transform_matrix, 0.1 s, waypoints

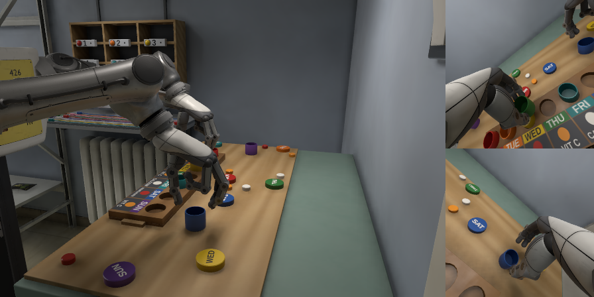R 707 -88 934, 0 0 -100, 98 19 0, 52, tips 13 17 134, 25 84 136, 7 84 135, -11 43 71. L 603 158 959, 0 1 -100, -100 -5 0, 35, tips 14 -24 134, 26 -75 135, 7 -75 135, -11 -46 60. Base. Camera 948 -630 1208, -31 91 -28, 95 32 0
right matrix: -0.190 0.982 0.001 0.707 0.982 0.190 0.001 -0.088 0.001 0.001 -1.000 0.934; gripper: 0.052; thumb: 0.013 0.017 0.134; index: 0.025 0.084 0.136; middle: 0.007 0.084 0.135; ring: -0.011 0.043 0.071
left matrix: 0.046 -0.999 0.000 0.603 -0.999 -0.046 0.010 0.158 -0.010 -0.001 -1.000 0.959; gripper: 0.035; thumb: 0.014 -0.024 0.134; index: 0.026 -0.075 0.135; middle: 0.007 -0.075 0.135; ring: -0.011 -0.046 0.060
base: 0.000 0.000 0.000

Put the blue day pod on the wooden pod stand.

right matrix: -0.192 0.981 0.003 0.707 0.981 0.192 0.000 -0.088 -0.001 0.003 -1.000 0.929; gripper: 0.051; index: 0.026 0.084 0.136; middle: 0.007 0.083 0.135
left matrix: -0.074 -0.997 0.000 0.600 -0.997 0.074 0.001 0.120 -0.001 0.000 -1.000 0.939; gripper: 0.020; thumb: 0.015 -0.036 0.132; index: 0.025 -0.069 0.134; middle: 0.007 -0.071 0.134; ring: -0.011 -0.045 0.061
